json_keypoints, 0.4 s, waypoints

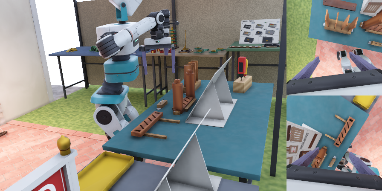R 311 -330 263, 0 0 -100, -100 -3 0, 128. L 313 256 262, 0 0 -100, 3 -100 0, 128. Base. Camera 438 -1663 577, -16 94 -31, 99 14 -8
{"right": {"points": [310.5, -329.7, 383.1, 384.8, -327.4, 263.3, 236.9, -332.1, 262.9]}, "left": {"points": [312.3, 256.6, 382.5, 314.5, 182.2, 262.7, 310.6, 330.1, 262.2]}, "base": [0.0, 0.0, 0.000]}

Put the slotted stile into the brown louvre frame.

{"right": {"points": [310.4, -330.1, 382.8, 384.4, -327.8, 262.9, 236.5, -332.5, 262.8]}, "left": {"points": [312.1, 256.2, 382.6, 314.5, 181.8, 262.9, 310.5, 329.8, 262.3]}, "base": [41.0, -3.9, -0.219]}
